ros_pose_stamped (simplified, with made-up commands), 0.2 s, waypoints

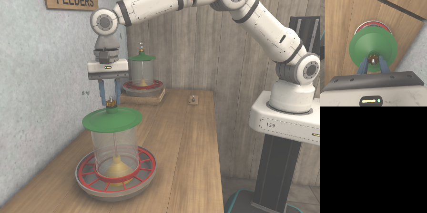R 576 -453 1062, 0 -2 -100, 73 -69 1, 31. Base. Camera 1032 21 1296, -78 -51 -37, -54 84 -1
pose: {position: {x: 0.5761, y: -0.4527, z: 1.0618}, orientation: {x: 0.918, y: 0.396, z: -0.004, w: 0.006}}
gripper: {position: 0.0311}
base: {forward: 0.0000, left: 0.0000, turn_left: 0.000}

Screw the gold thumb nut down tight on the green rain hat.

pose: {position: {x: 0.5770, y: -0.4524, z: 1.0615}, orientation: {x: 0.987, y: 0.162, z: 0.002, w: 0.011}}
gripper: {position: 0.0213}
base: {forward: 0.0001, left: 0.0000, turn_left: 0.000}
